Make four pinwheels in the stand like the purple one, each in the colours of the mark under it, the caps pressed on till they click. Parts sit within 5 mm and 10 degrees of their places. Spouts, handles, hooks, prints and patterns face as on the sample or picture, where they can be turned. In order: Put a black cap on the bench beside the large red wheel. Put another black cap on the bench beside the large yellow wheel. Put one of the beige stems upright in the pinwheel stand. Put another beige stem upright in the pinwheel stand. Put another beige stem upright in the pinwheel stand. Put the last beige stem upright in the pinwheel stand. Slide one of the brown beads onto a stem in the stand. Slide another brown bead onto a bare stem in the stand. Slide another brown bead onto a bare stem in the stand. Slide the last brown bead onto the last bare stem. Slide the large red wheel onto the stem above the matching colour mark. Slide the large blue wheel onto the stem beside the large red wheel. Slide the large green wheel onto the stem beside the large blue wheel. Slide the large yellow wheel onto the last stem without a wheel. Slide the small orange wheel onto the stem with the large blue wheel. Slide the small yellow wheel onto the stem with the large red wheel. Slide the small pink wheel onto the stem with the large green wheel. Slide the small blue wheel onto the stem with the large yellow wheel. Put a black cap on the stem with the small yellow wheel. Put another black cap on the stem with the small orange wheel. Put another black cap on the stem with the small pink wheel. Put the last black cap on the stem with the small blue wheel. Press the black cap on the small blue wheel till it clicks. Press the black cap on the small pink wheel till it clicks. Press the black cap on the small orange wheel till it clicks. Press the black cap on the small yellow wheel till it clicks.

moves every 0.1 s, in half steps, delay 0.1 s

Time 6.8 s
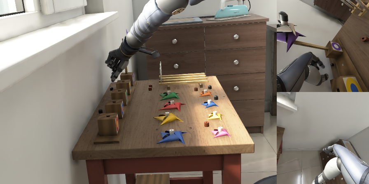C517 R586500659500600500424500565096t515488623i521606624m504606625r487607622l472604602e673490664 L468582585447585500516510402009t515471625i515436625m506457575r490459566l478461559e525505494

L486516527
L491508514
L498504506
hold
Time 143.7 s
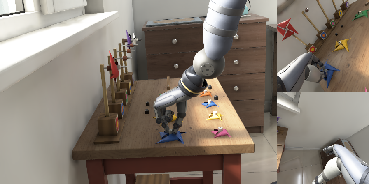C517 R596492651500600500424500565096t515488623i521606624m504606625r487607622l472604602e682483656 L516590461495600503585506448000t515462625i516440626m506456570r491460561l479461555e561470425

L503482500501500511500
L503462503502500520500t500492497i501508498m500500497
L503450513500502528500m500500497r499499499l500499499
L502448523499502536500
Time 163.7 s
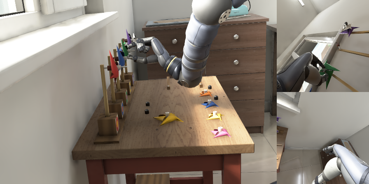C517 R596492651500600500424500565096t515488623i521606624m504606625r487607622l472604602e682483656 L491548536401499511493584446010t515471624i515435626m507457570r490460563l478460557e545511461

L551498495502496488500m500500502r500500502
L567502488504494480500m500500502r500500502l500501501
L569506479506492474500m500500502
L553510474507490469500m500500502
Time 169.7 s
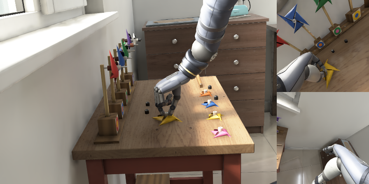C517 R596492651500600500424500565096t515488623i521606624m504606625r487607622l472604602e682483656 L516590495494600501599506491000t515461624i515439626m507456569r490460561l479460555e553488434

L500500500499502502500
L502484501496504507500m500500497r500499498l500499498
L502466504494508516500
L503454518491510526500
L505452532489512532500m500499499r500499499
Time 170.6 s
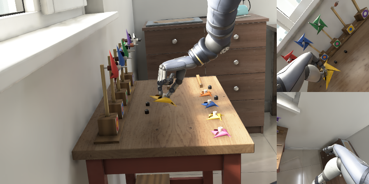C517 R596492651500600500424500565096t515488623i521606624m504606625r487607622l472604602e682483656 L516576503463593493591534476000t515461625i515439626m507455565r490458558l478459553e551491437

L504470561489514532500
L502470561489514532500
L500472562488514534500
L501474565488516534500
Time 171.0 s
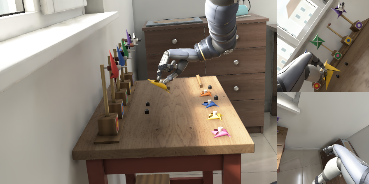C517 R596492651500600500424500565096t515488623i521606624m504606625r487607622l472604602e682483656 L516569515443582491578551464000t515461625i515439626m507455565r490458558l478459553e549501445

L502476567488514534500e486536551
L502476567488514534500
L499476567488514534500
L498476566489514532500
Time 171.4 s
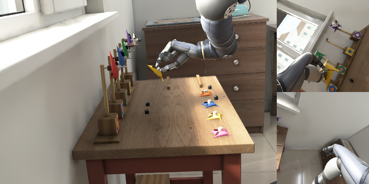C517 R596492651500600500424500565096t515488623i521606624m504606625r487607622l472604602e682483656 L516563530423563491559565451000t515461625i515439626m507455565r490458558l478459553e546509456

L498476566490516534500
L498478563488516534500
L495478563488514534500
L493478562489514532500e490508546
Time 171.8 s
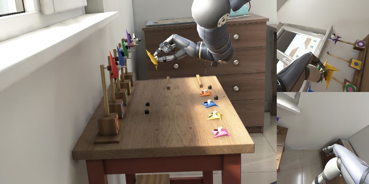C517 R596492651500600500424500565096t515488623i521606624m504606625r487607622l472604602e682483656 L515556546407538497532572439000t515461625i515439626m507455565r490458558l478459553e545514466

L493480559489514532500e489502545
L488480555489514532500
L482484547489514532500
L478488536490514528500
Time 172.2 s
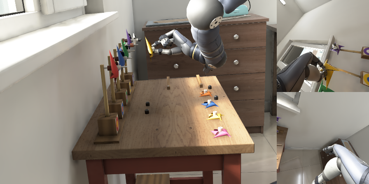C517 R596492651500600500424500565096t515488623i521606624m504606625r487607622l472604602e682483656 L512550560401513504507571430000t515461625i515439626m507455565r490458558l478459553e543516476

L473494520493510521500
L476500507494506513500
L487502500496504507500
hold
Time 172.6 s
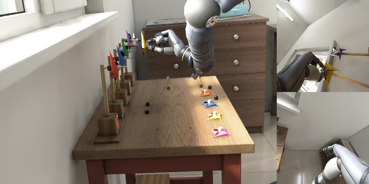C517 R596492651500600500424500565096t515488623i521606624m504606625r487607622l472604602e682483656 L507548565401497511489567426000t515461625i515439626m507455565r490458558l478459553e542515479

hold
hold
L500500500
hold
L496498502501500496500
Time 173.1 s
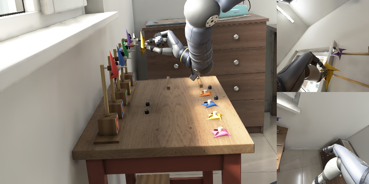C517 R596492651500600500424500565096t515488623i521606624m504606625r487607622l472604602e682483656 L507548565401496512488566426000t515461625i515439626m507455565r490458558l478459553e542515479

L490496502501500493500
L486496501499500494500
L483498502499500494500
L477500502
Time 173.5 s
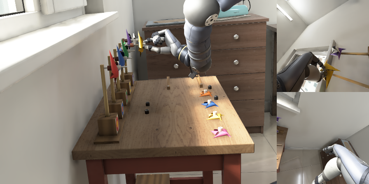C517 R596492651500600500424500565096t515488623i521606624m504606625r487607622l472604602e682483656 L505548566401500512491567426000t515461625i515439626m507455565r490458558l478459553e542514478

L472500503
L467500502
L465500502e494490511
L467500502t501492498r500499499
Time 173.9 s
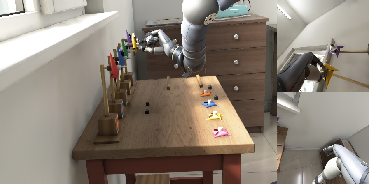C517 R596492651500600500424500565096t515488623i521606624m504606625r487607622l472604602e682483656 L498548566401501512491567426000t515461624i515439626m507455565r490458558l478459553e541513479

L476500501
L489500501
L497500500
hold
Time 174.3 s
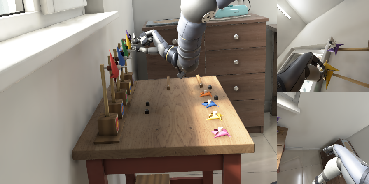C517 R596492651500600500424500565096t515488623i521606624m504606625r487607622l472604602e682483656 L494548567401501512491567426000t515461625i515439626m507455565r490458557l478459552e541511480

hold
Lt501496499i501504499
Lt500501500i500501500
Lt500502500i500499500
Lt500503500i500497500
Lt500504500i499496500
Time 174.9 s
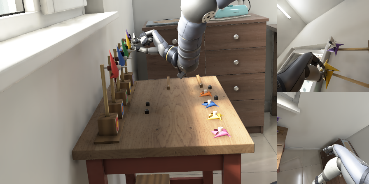C517 R596492651500600500424500565096t515488623i521606624m504606625r487607622l472604602e682483656 L494548566401501512491567426001t514462625i515438626m507455565r490458557l478459552e541512480

Lt500509500i499494500m500500502r500500502l500500502
Li499497500m500499504r500500503l500501504
L500500500i500501499m500501507r500500504
Lt500502499r499500504l500500503
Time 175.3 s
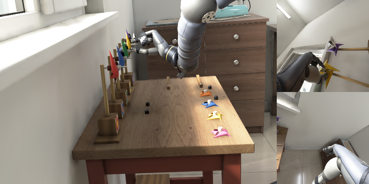C517 R596492651500600500424500565096t515488623i521606624m504606625r487607622l472604602e682483656 L494548566401501512491567426011t514470625i515433626m507455566r490458559l478460554e541512480

Lm499500502r500503504l500500502
Lt501500500m499500502r500502504
Lm500500502l500500501
L514500499500500497500m500500503r500500502l501500501
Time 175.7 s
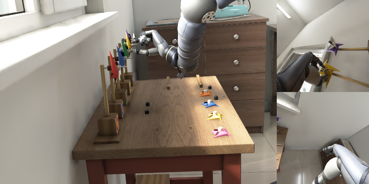C517 R596492651500600500424500565096t515488623i521606624m504606625r487607622l472604602e682483656 L494548567401501512491567426011t514472624i515435625m506456571r490459564l478460557e541512480

L539498496501498493500m500500502
L562500494501496486500
L577504491502496478500l500501501
L580508488503494471500
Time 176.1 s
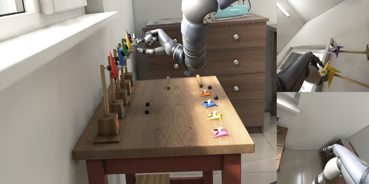C517 R596492651500600500424500565096t515488623i521606624m504606625r487607622l472604602e682483656 L501549566401507511497567426011t515472625i515435625m506456574r490460566l479460558e541512478

L570514488504494467500e506508489
L557518487505494465500e505508494
L550518487505492465500e506508492
L547518487504492467500
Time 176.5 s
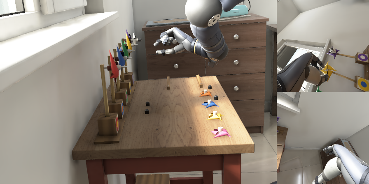C517 R596492651500600500424500565096t515488623i521606624m504606625r487607622l472604602e682483656 L517552563405530507516568428011t515472625i515435625m506456574r490460566l478461559e543514475

L546520486502494466500
L543520486504494464500
L540520486505492465500
L539520488504492467500
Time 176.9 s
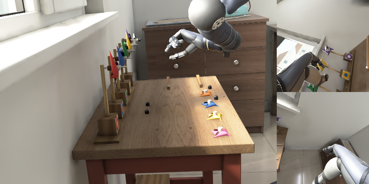C517 R596492651500600500424500565096t515488623i521606624m504606625r487607622l472604602e682483656 L528558560416554504537563432011t515472625i515435625m506456574r490460566l478461559e545516473

L540522486502494466500
L537520486504494464500e502500491
L537522486505492465500e502502491
L534522487505492465500e503502490
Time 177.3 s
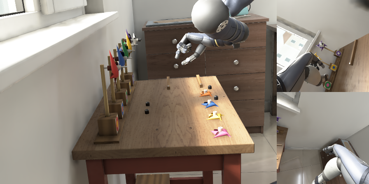C517 R596492651500600500424500565096t515488623i521606624m504606625r487607622l472604602e682483656 L536562557430572501554553435011t515472625i515435625m506456574r490460566l478461559e546518471

L536524485504494464500
L534524487504494464500
L534526487502494466500
L533528485504494467500
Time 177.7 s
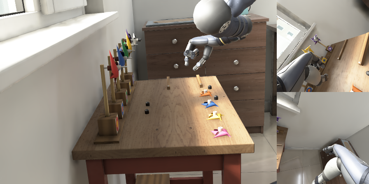C517 R596492651500600500424500565096t515488623i521606624m504606625r487607622l472604602e682483656 L545569553455589501572537441011t515472625i515435625m506456574r490460566l478461559e547518468

L531530487505492465500
L527530489505492465500
L522530489503494468500
L515530491503496474500
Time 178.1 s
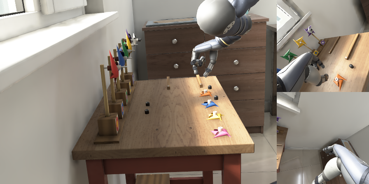C517 R596492651500600500424500565096t515488623i521606624m504606625r487607622l472604602e682483656 L553576551480598502582518446011t515472625i515435625m506456574r490460566l478461559e548518464

L507526495502498481500
L503516497500498490500e497494497
L500506500
hold
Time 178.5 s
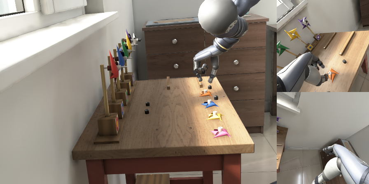C517 R596492651500600500424500565096t515488623i521606624m504606625r487607622l472604602e682483656 L556581549494600503585507448011t515472625i515435625m506456574r490460566l478461559e549517462

hold
hold
L500514500500502500500
L500528500
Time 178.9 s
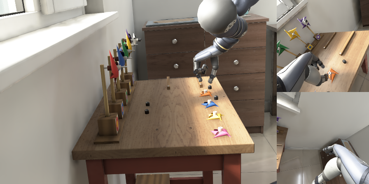C517 R596492651500600500424500565096t515488623i521606624m504606625r487607622l472604602e682483656 L556582550494600503585507448011t515472625i515435625m506456574r490460566l478461559e548517462

L501536498501502498500
L501536498
L500528500
L500520500
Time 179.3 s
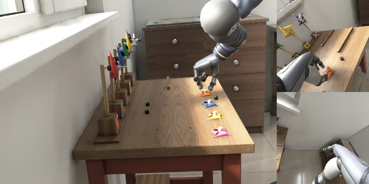C517 R596492651500600500424500565096t515488623i521606624m504606625r487607622l472604602e682483656 L556589549495600504584506447011t515472625i515435625m506456574r490460566l478461559e550519462

L500512500
hold
hold
Lt500495500i500503501
Lt500494500i501504501
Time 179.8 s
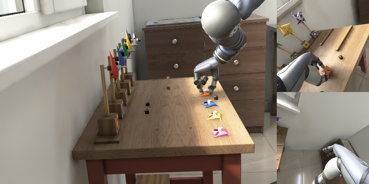C517 R596492651500600500424500565096t515488623i521606624m504606625r487607622l472604602e682483656 L556592549495600504584506447011t515472625i515435625m506456574r490460566l478461559e551520462

Lt500494500i501505500
Lt500495500i501508500
Lt500495500
Lt500494499i500502499
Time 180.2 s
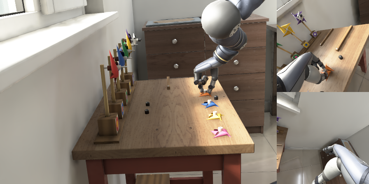C517 R596492651500600500424500565096t515488623i521606624m504606625r487607622l472604602e682483656 L556591549495600504584506447003t515466625i516439626m506456574r490460566l478461559e551520462

Lt500493500
Lt500496499i500502499
Lt500495498i501511498m500500499r500500499
Lt500493497i502515497m500500497r500500497l501500497
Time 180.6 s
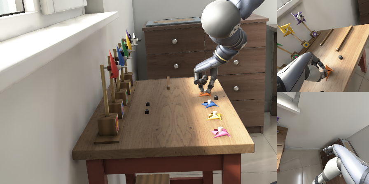C517 R596492651500600500424500565096t515488623i521606624m504606625r487607622l472604602e682483656 L556591549495600504584506447000t515463626i516439626m506456574r490460566l478461559e551520462

Li502514496
Lt501491497i502511496m500500497r500500497
Li502510497m500500497r500500497l501500498
Lm500500497r500500497l500500498
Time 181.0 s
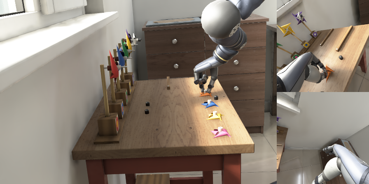C517 R596492651500600500424500565096t515488623i521606624m504606625r487607622l472604602e682483656 L556591549495600504584506447000t515465625i516443626m506456571r490460563l479461557e551520462

hold
L500498500500500503500m500500497r500499497l500499498
L501482498500500510500
L500462497500502518500e497498503
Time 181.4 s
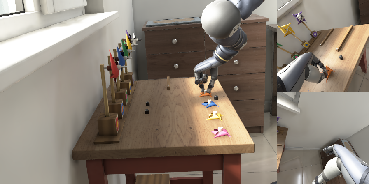C517 R596492651500600500424500565096t515488623i521606624m504606625r487607622l472604602e682483656 L556591549494600504584507447000t515464625i516443627m506456568r490460560l479461554e551520462

L492452488501502530500m500499498r499499499l500499499e497492495
L481448476501502537500e499490486
L474452466501502537500e501486477
L468458460501502537500m500500499r500499499
